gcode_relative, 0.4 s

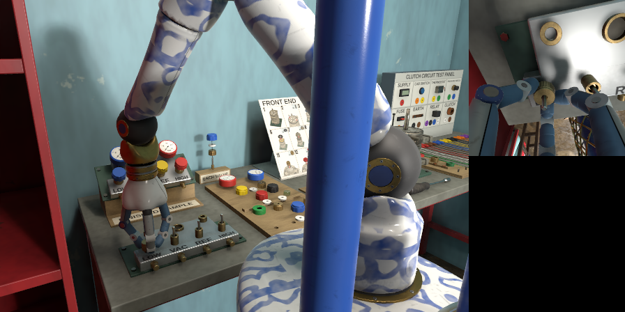R 344 305 33, 1 -1 -100, -48 -88 0, 20, tips 0 -20 146, 3 16 142, -16 10 146. Base. Camera -306 328 407, 91 -30 -29, -31 -95 -1

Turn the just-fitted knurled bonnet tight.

G91 G1 X0.0 Y0.0 Z0.0 A0.0 B0.0 C0.0 S25.5
M100 (thumb) -1.0 -23.9 11.8
M100 (index) 18.7 11.0 9.6
M100 (middle) -21.0 29.3 17.7
